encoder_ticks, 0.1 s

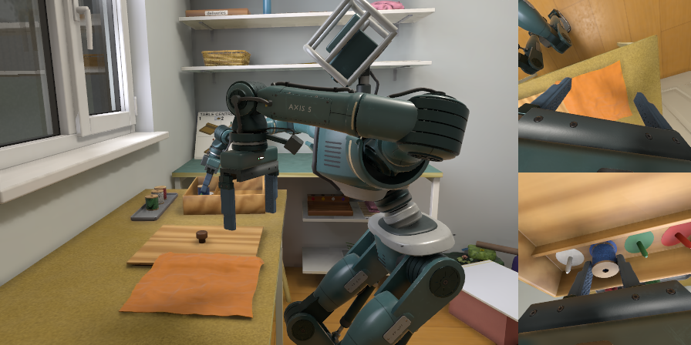R joints 94 84 -99 109 -104 66 -144, 458 -438 50, 38 -5 -92, 13 99 0, 42. L joints 141 73 -125 114 108 -97 -7, 373 352 181, 0 0 -100, 70 71 0, 110. Torso joints 255. Base. Camera 452 1088 410, -12 -97 -20, -99 13 -2
3114,3008,920,3292,862,2800,409,42,3650,2874,620,3345,3278,943,1971,110,255,0,0,2048

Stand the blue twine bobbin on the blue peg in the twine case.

3111,3007,918,3290,860,2796,409,32,3650,2873,620,3344,3278,944,1971,110,255,0,0,2048
